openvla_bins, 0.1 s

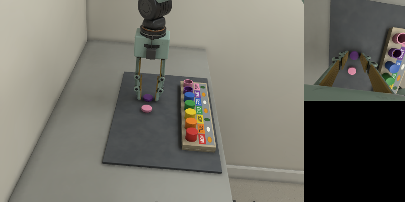R -13 -31 1396, -7 84 54, 100 9 -1, 53. Base. Camera 766, 7 -84 -54

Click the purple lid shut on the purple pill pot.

128 128 128 128 128 128 38 128 128 128
